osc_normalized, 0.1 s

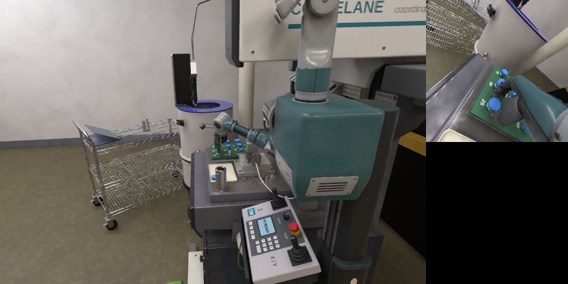R 235 -744 65, 0 0 -100, 4 -100 0, 25, tips 15 26 125, 24 65 126, 6 67 125, -10 42 58, -22 41 53. Base. Camera 293 559 610, -2 -93 -36, -100 3 -3

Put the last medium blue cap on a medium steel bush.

[0.000, 0.000, 0.000, 0.000, 0.000, 0.000, 0.78, -0.003, -0.017, 0.004, 0.003, 0.012, 0.003, 0.000, 0.010, 0.002, 0.000, 0.000, 0.000, 0.000, 0.000, 0.000, 0.000, 0.000, 0.000]
